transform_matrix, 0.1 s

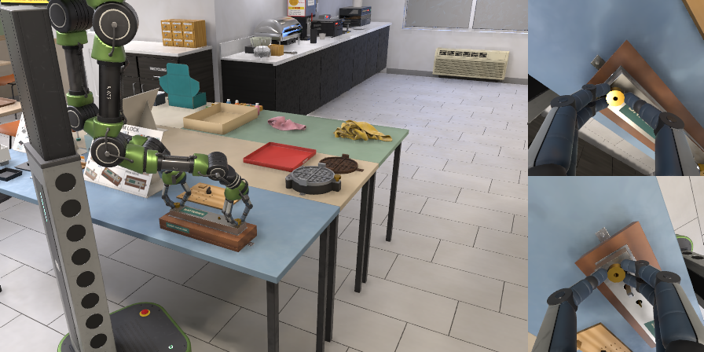R 383 -335 91, 0 0 -100, -100 6 0, 19, tips 0 -20 145, 12 15 146, -12 16 146. L 271 -78 90, 0 1 -100, 89 -46 0, 19, tips 0 19 145, 12 -16 146, -12 -17 146. Base. Camera -406 -1579 902, 54 74 -40, 80 -60 -2
right matrix: -0.055 -0.998 -0.005 0.383 -0.998 0.055 -0.001 -0.335 0.002 0.005 -1.000 0.091; gripper: 0.019; thumb: 0.000 -0.020 0.145; index: 0.012 0.015 0.146; middle: -0.012 0.016 0.146
left matrix: 0.461 0.887 0.002 0.271 0.887 -0.461 0.008 -0.078 0.008 -0.002 -1.000 0.090; gripper: 0.019; thumb: 0.000 0.019 0.145; index: 0.012 -0.016 0.146; middle: -0.012 -0.017 0.146
base: 0.000 0.000 0.000

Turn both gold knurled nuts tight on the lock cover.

right matrix: 0.383 -0.924 -0.005 0.383 -0.924 -0.383 -0.003 -0.335 0.001 0.006 -1.000 0.091; gripper: 0.026; thumb: 0.000 -0.024 0.144; index: 0.012 0.018 0.146; middle: -0.012 0.019 0.146
left matrix: 0.027 1.000 -0.002 0.271 1.000 -0.027 0.004 -0.078 0.003 -0.002 -1.000 0.089; gripper: 0.026; thumb: 0.000 0.023 0.145; index: 0.012 -0.020 0.146; middle: -0.012 -0.020 0.146
